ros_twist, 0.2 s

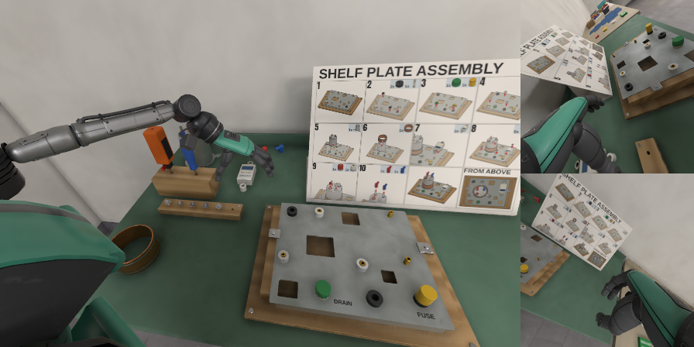R 430 -333 332, 0 0 -100, 94 34 0, 31, tips 15 24 124, 24 70 126, 6 70 125, -10 40 66, -22 39 59. L 465 362 111, 0 -1 -100, -61 79 -1, 96, tips 15 23 117, 21 -116 118, 4 -116 120, -12 -116 117, -28 -113 96. Base. Head 34 33. Camera 135 50 491, 61 47 -64, 56 -83 -8

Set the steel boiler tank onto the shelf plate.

right_twist: {linear: {x: 0.000, y: 0.000, z: 0.000}, angular: {x: 0.00, y: 0.00, z: 0.00}}
right_gripper: {position: 0.031}
right_thumb: {thumb_x: 0.000, thumb_y: 0.000, thumb_z: 0.000}
right_index: {index_x: 0.000, index_y: 0.000, index_z: 0.000}
right_middle: {middle_x: 0.000, middle_y: 0.000, middle_z: 0.000}
right_ring: {ring_x: 0.000, ring_y: 0.000, ring_z: 0.000}
right_little: {little_x: 0.000, little_y: 0.000, little_z: 0.000}
left_twist: {linear: {x: 0.129, y: 0.180, z: 0.039}, angular: {x: 0.01, y: 0.00, z: 0.70}}
left_gripper: {position: 0.096}
left_thumb: {thumb_x: 0.000, thumb_y: 0.006, thumb_z: -0.004}
left_index: {index_x: 0.000, index_y: 0.010, index_z: 0.003}
left_middle: {middle_x: 0.000, middle_y: 0.006, middle_z: 0.002}
left_ring: {ring_x: 0.000, ring_y: 0.000, ring_z: 0.000}
left_little: {little_x: 0.000, little_y: 0.000, little_z: 0.000}
cmd_vel: {linear: {x: 0.000, y: 0.000}, angular: {z: 0.00}}
head: {pan: 0.00, tilt: 0.00}
